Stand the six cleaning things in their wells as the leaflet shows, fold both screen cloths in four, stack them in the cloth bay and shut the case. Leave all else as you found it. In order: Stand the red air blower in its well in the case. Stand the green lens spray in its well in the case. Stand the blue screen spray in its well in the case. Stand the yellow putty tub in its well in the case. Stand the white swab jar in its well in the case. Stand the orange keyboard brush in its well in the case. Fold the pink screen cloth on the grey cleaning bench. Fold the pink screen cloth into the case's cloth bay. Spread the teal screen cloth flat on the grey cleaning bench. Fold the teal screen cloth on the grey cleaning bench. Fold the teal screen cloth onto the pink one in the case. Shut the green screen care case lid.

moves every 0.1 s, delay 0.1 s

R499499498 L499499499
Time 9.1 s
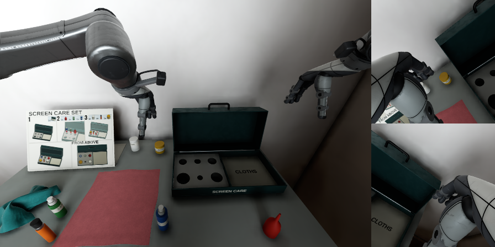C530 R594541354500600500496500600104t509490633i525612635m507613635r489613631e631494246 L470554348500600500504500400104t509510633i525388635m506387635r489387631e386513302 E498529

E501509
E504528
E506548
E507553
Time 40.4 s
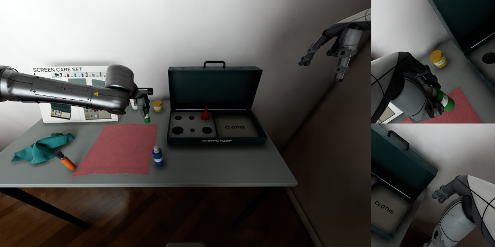C542 R597536353500600500499500600104t509490633i526612635m507613635r489543571e631489244 L455597379500600500506500400022t515470634i526431635m507433635r489454560e380525308 E500542

L552497516501501499500t500486497e545503531
L553498515501502499500t500486496e546504528
L552499515501502500500t500486496e547504525
L552499515500502500500t500486496
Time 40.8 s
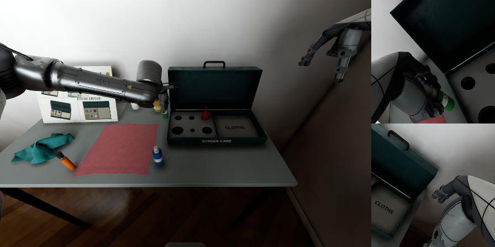C542 R597537353500600500499500600104t509490633i526612635m507613635r489543571e631489244 L476596387500600500505500400022t515471634i526431635m507433635r489454560e398526321 E500542

L552498514t500486496
L551501514501501499500t500486496
L547504513501502499500t500486496e547509514
L532511509t500486496
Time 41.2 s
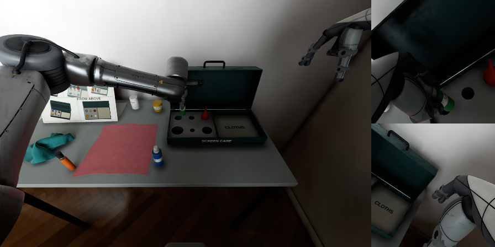C542 R597536353500600500499500600104t509490633i526612635m507613635r489543571e631489244 L498596394500600499503499400022t515470634i526431635m507433635r489454560e418528330 E500542

L516516504t500486497
L503513501t500486497
L498504500501500500500t500486497
L498499499t500486496
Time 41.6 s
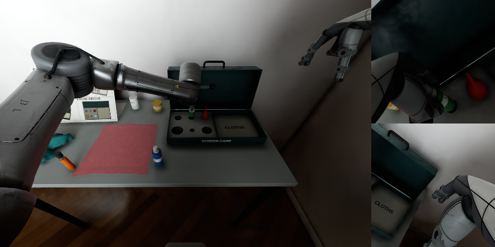C542 R597536353500600500499500600104t509490633i526612635m507613635r489543571e631489244 L508602396500600499501499400022t515471634i526431635m507433635r489454560e427532332 E500542

Lt500486496
Lt500486496
Lt500486496
L497499499t499486496
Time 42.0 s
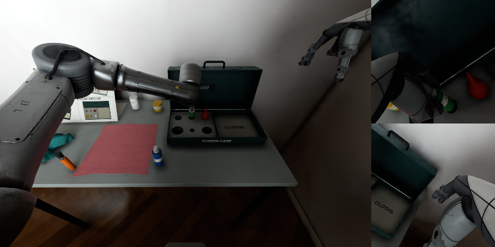C542 R597536353500600500499500600104t509490633i526612635m507613635r489543571e631489244 L508602397500600500501500400022t515470634i526431635m507433635r489454560e428532333 E500542

Lt499486496
L497499498t499486497
Lt499486497
L499499499t499486497
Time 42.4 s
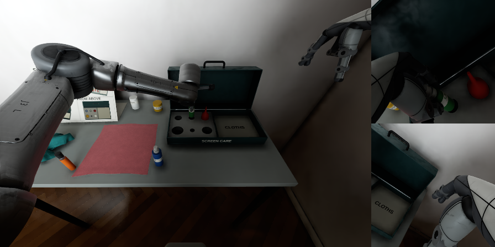C542 R597536353500600500499500600104t509490633i526612635m507613635r489543571e631489244 L507602396500600500501500400022t515470634i526431635m507433635r489454560e427532332 E500542

Lt499486496
L499500499t499486496
L500502499t499486496
L500504499t499486496
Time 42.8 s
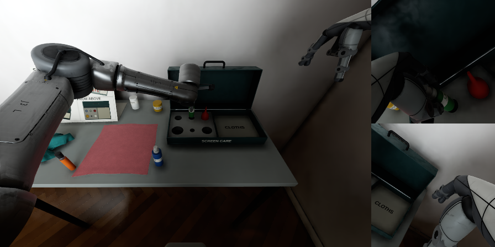C542 R597536353500600500499500600104t509490633i526612635m507613635r489543571e631489244 L507602397500600500501500400022t515470634i526431635m507433635r489454560e427532332 E500542

L501506499t499486496
L501509499t499486496
L500511499t499486497
L499512499t499486497
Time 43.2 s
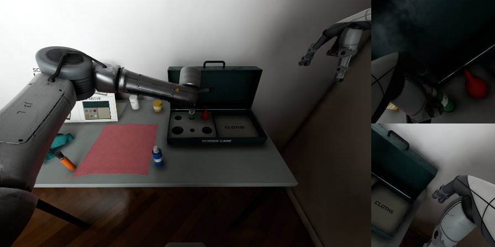C542 R597536353500600500499500600104t509490633i526612635m507613635r489543571e631489244 L508605397500600500501500400022t515470634i526431635m507433635r489454560e428534333 E500542

L499512499t499486497
L499511499t499486496
L499509499t499486496e503505501
L499506499t499486496
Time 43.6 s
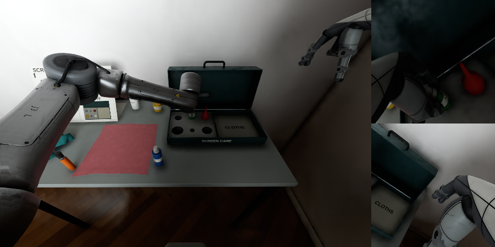C542 R597536353500600500499500600104t509490633i526612635m507613635r489543571e631489244 L508610397500600500501500400022t515471634i526431635m507433635r489454560e428538333 E500542

Lt499486496
Lt499486496
Lt499486496
Lt499486497
Lt499493498i499503499m500504498
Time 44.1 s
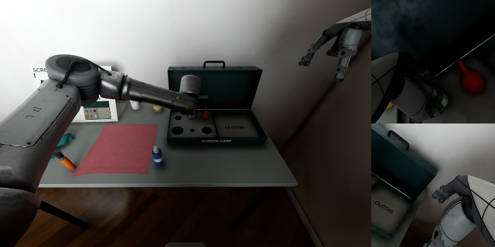C542 R597536353500600500499500600104t509490633i526612635m507613635r489543571e631489244 L508612397500600500501500400022t515470634i526431635m507433635r489454560e429538334 E500542

Lt500499500i500501500m500501500
Lt500501500i500499500m500499500
hold
Li500499500m500499500
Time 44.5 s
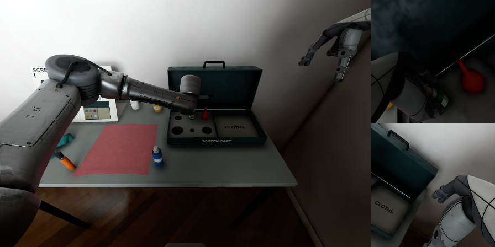C542 R597536353500600500499500600104t509490633i526612635m507613635r489543571e631489244 L508612397500600500501500400025t515472634i526431635m507432636r489454560e429538333 E500542

Lt500501500i500498500m500499500
Lt499504500i500495500m500494500r500500501
Lt499508500i500492500m500489500r500502505
Lt499506500i500493500m500491500r500501506
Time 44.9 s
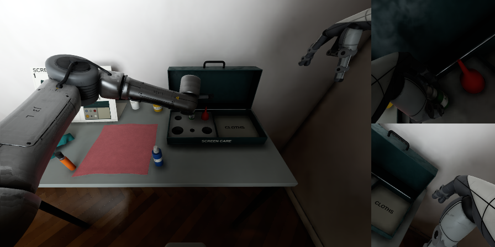C542 R597536353500600500499500600104t509490633i526612635m507613635r489543571e631489244 L508612397500600500501500400029t515474634i526428635m507429636r489454560e429538334 E500542

Lt500502500r500501506
Lr500501506
hold
Lr500501503
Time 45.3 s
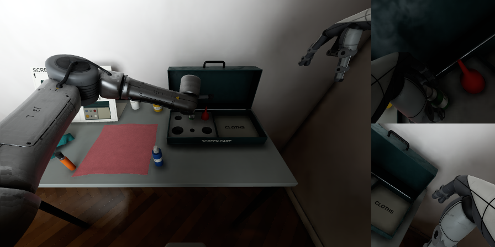C542 R597536353500600500499500600104t509490633i526612635m507613635r489543571e631489244 L508612397500600500501500400042t514479634i526421635m507420636r489456568e429538334 E500542

hold
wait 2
L499491499
L499479499
L493466496
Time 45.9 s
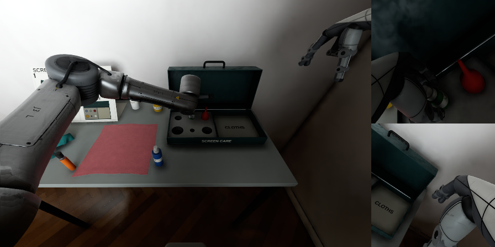C542 R597536353500600500499500600104t509490633i526612635m507613635r489543571e631489244 L508611397500600500501500400042t514478634i526421635m507420636r489457571e428538333 E500542

L483458492e483474493
L471459488500499500500e472472489
L461464485500498500500e465475486
L456471484e461480484
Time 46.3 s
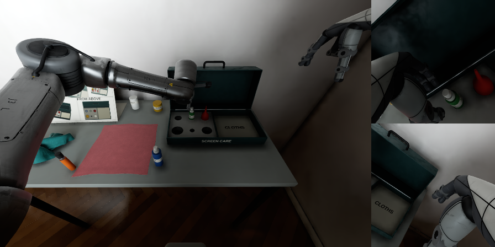C542 R597537353500600500499500600104t509490633i526612635m507613635r489543571e631489244 L502596394500600500502500400042t514478634i526421635m507420636r489457571e421528330 E500542

L454474483499498500500e459482481
L453474482e461483479
L453474482e460484476
L454474482499499500500e462485474
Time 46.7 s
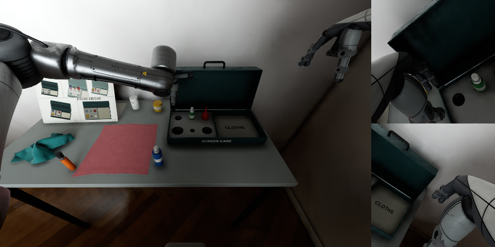C542 R597537353500600500499500600104t509490633i526612635m507613635r489543571e631489244 L484585388500600500504500400042t514478634i526421635m507420636r489457571e404520322 E500542

L453474482499498500500e463486472
L453474482e464487469
L453474482500498501500
L453475482
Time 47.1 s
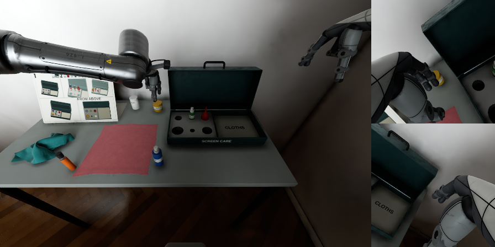C542 R597537353500600500499500600104t509490633i526612635m507613635r489543571e631489244 L465574380501600500506500400042t514478634i526421635m507420636r489457571e388514310 E500542

L453474482499498500500
L458476484
L465481486
L476487490500499501500
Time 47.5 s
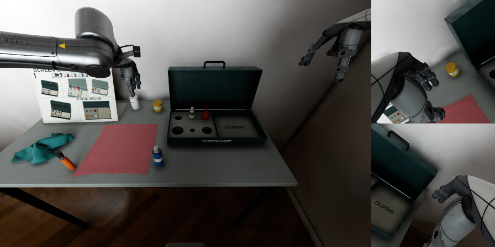C542 R597536353500600500499500600104t509490633i526612635m507613635r489543571e631489244 L447564374501600500509500400042t514478634i526421635m507420636r489457571e375511295 E500542

L489493495
hold
hold
hold
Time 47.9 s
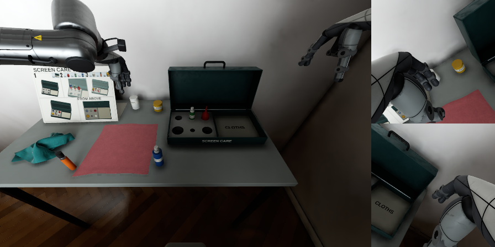C542 R597536353500600500499500600104t509490633i526612635m507613635r489543571e631489245 L441561371500600500509500400042t514478634i526421635m507420636r489457571e371510290 E500542

hold
hold
hold
hold
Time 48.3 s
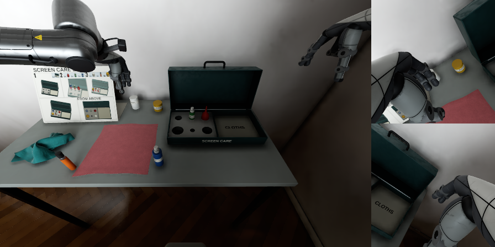C542 R597536353500600500499500600104t509490633i526612635m507613635r489543571e631489244 L441561371500600500509500400042t514478634i526421635m507420636r489457571e371510290 E500542

hold
R502499498500501501500
R506500497501503502500
R511501495501504504500
R516503494501506506500
R519505494500507508500
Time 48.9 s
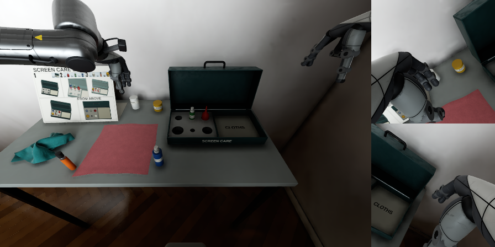C542 R600537352497600501502499600104t509490633i526612635m507613635r489543571e634492243 L441561371500600500509500400042t514478634i526421635m507420636r489457571e372510290 E500542

R519509494500509509500
R518513495500510510500e519526496
R515517497499509512500e520531499
R511522499498509514500e521537504
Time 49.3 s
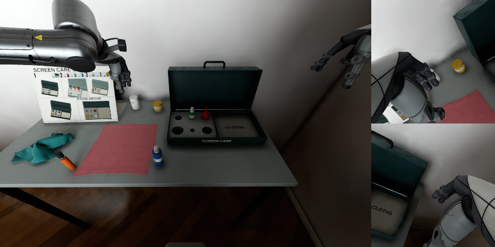C542 R607540351484599502514500599104t509490633i526612635m507613635r489543571e642503241 L441561371500600500509500400042t514478634i526421635m507420636r489457571e371510290 E500542

R504527502497508515500e520543510
R494531506496507515500e518546517 Le502497500
R483533510495505514500e516549525
R468532514495503514500e512552536
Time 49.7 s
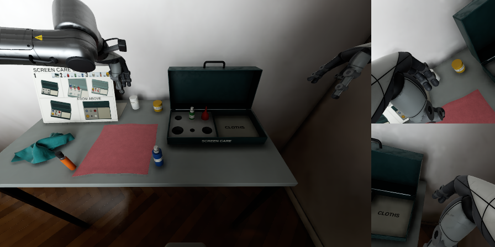C542 R608551353463593501525509596104t509490633i526612635m507613635r489543571e650520245 L441561371500600500509500400042t514478634i526421635m507420636r489457571e371509290 E500542

R455533518493501513500e506554549
R441530520492499511500e498550558
R428525521492496508500e488541567
R417520518493494506500e478532572
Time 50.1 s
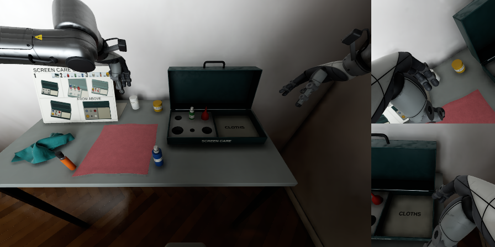C542 R590564360447584493524523594104t509490633i526612635m507613635r489543571e653540263 L441561371500600500509500400042t514478634i526421635m507420636r489457571e371509290 E500542

R408515513494493503500e470521573 Le501501502
R402510506495492499500e461511573
R400506498497491496500e452501572
R402503491498491493500e446492568
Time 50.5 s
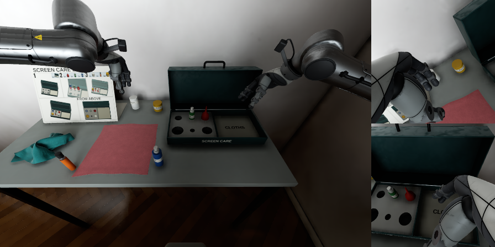C542 R553572365445581479514534593104t509490633i526612635m507613635r489543571e641549292 L441561371500600500509500400042t514478634i526421635m507420636r489457571e371509290 E500542

R406502484500491490500e441485562
R413500478503492488500e437476554
R421502474505492487500e435472545
R430502472507493487500e434468536
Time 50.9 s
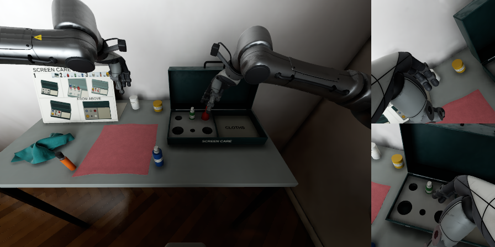C542 R515574358460587472506533594104t509490633i526612635m507613635r489543571e616543318 L441561371500600500509500400042t514478634i526421635m507420636r489457571e372509289 E500542

R440504471509494487500e436467527 L501499498
R450505472510495487500e439467519
R459505474510495488500e443468512
R467505477510496489500e449472507
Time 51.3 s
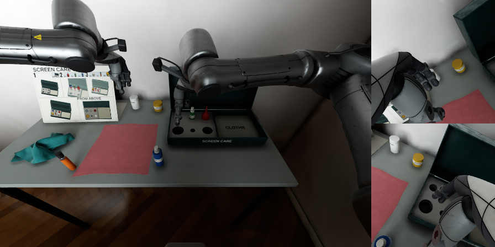C542 R490576347480596480503521598104t509490633i526612635m507613635r489543571e590528329 L441561371500600500509500400042t514478634i526421635m507420636r489457571e372509289 E500542

R474505480510497491500e455476503
R481505483509497492500e462480500
R486504487507498494500e470485499
R490502490506498496500e477488498
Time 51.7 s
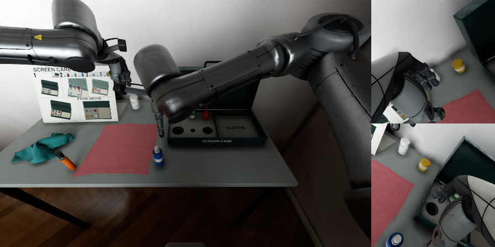C542 R479579340495600493500507600104t509490633i526612635m507613635r489543571e570517331 L441561371500600500509500400042t514478634i526421635m507420636r489457571e372509290 E500542

R494501493504499497500e484492498
hold
R500500498501500499500
R501499499
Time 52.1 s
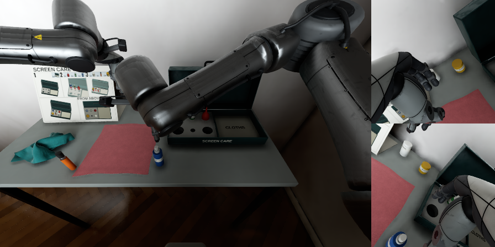C542 R476580337500600499499501600104t509490633i526612635m507613635r489543571e563513330 L441561371500600500509500400042t514478634i526421635m507420636r489457571e372509290 E500542

hold
hold
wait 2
R502499498
R503498498
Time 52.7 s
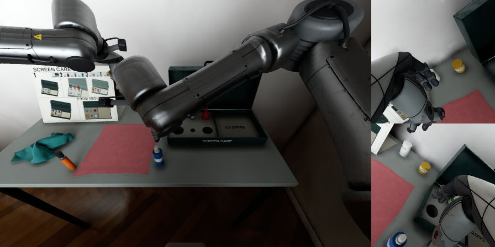C542 R476580337500600500499500600104t509490633i526612635m507613635r489543571e563513330 L441561371500600500509500400042t514478634i526421635m507420636r489457571e372509290 E500542

R502498498
hold
hold
R495518493t500503501i500498501m500499500
R489537487500500501500t501506501i500495501m500495500
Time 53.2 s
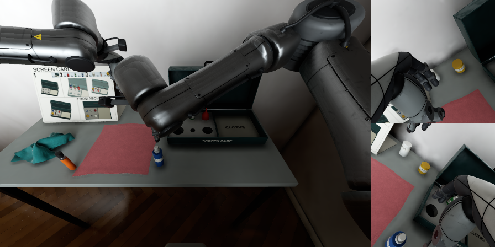C542 R476579337500600500499500600104t509490633i526612635m507613635r489543571e563513330 L441561371500600500509500400042t514478634i526421635m507420636r489457571e372509290 E500542

R488546486t501509501i500492501m500492500
R491541489t502510500i500492499m500490500
R496525493t502509500i500497498m500490500
R500509496t501509500m500490500e496504501
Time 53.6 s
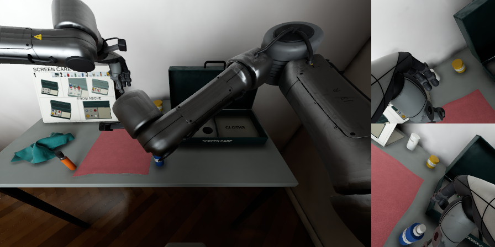C542 R472596332500600500499500600087t510500634i526602638m506605635r489543571e555523333 L441561371500600500509500400042t514478634i526421635m507420636r489457571e372509289 E500542

Rt501509500i500497499m500489500e500498500
Rt500503500i500493500m500495500
Rt500502500i500495500m500496500
Rt500502500i500495500
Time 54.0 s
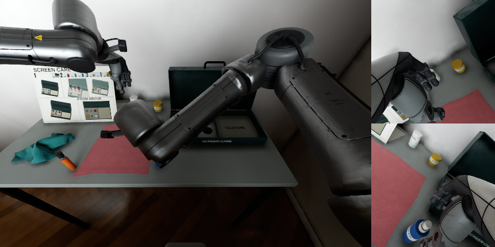C542 R471599332500600500499500600069t512510634i525597635m506592635r489543571e554525334 L442561371500600500509500400042t514478634i526421635m507420636r489457571e372509290 E500542

Rt500499500i500499500m500499500
Rt500511499i500494500m500494499r500500498
R502504499t500501500i500498500m500497500r501500500
R504516498t500503500i500495500m500495500r500500501
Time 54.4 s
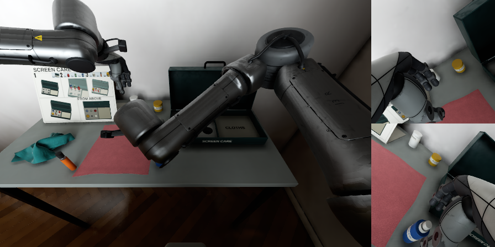C542 R471599332500600500499500600059t513515634i525590635m506588635r489543570e554525333 L441561371500600500509500400042t514478634i526421635m507420636r489457571e372509290 E500542

R504527498t500502500i500495500m500496500r500500501
R503533498m500495500
R502527499t501504500i500495500m500495500
R501514498t501504500i500495500m500496500
